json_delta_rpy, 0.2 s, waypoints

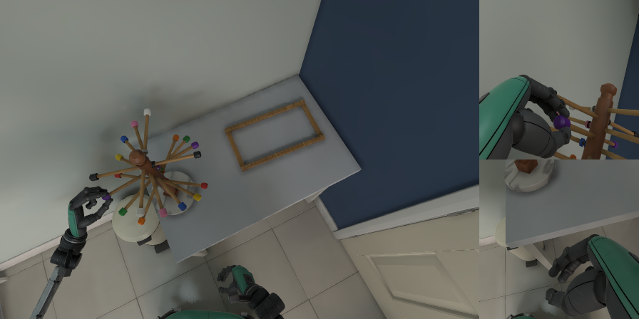R 408 -92 86, -31 62 -72, 94 7 -34, 14, tips 15 32 125, 24 61 126, 6 61 125, -10 40 66, -21 39 59. L 624 242 295, 60 -80 0, -57 -43 -70, 11, tips 15 -35 123, 24 -60 125, 6 -62 124, -10 -40 62, -21 -40 56. Base. Camera 481 -156 1079, 34 3 -94, 6 -100 -1

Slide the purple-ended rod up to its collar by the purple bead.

{"right": {"position": {"x": 0.1, "y": -0.1, "z": -0.1}, "thumb": {"thumb_x": -0.1, "thumb_y": 0.0, "thumb_z": 0.0}, "index": {"index_x": 0.0, "index_y": 0.1, "index_z": 0.0}, "middle": {"middle_x": 0.0, "middle_y": 0.1, "middle_z": 0.1}, "ring": {"ring_x": -0.1, "ring_y": 0.1, "ring_z": -0.3}, "little": {"little_x": -0.6, "little_y": 0.0, "little_z": -0.3}}, "left": {"position": {"x": -0.1, "y": 0.0, "z": -0.1}, "grip": 0.00, "thumb": {"thumb_x": 0.5, "thumb_y": -8.5, "thumb_z": -2.5}, "index": {"index_x": -1.0, "index_y": 5.4, "index_z": -1.9}, "middle": {"middle_x": 0.1, "middle_y": 5.5, "middle_z": -1.9}, "ring": {"ring_x": 0.0, "ring_y": 0.0, "ring_z": -2.9}, "little": {"little_x": 0.5, "little_y": -0.4, "little_z": -2.0}}}
